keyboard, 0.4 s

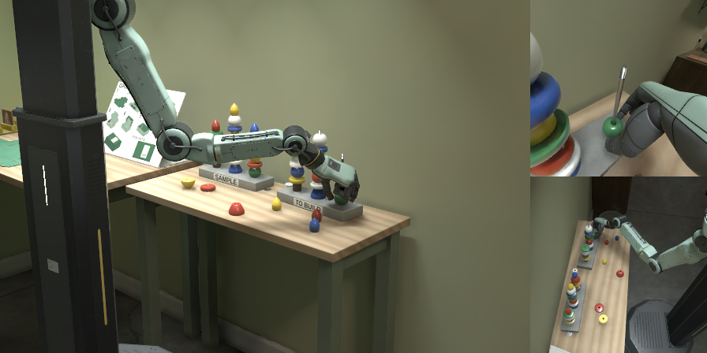R 232 675 2059, 11 90 42, 97 -1 -24, 29, tips 20 22 149, 19 87 151, 8 54 76, -14 51 67. Camera 738, 0 28 96, 100 0 0

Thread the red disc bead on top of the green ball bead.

> a36 r22 s32 q3 z22 thumb -1 -12 0 index 1 14 -1 middle 0 -1 12 ring 0 -3 11
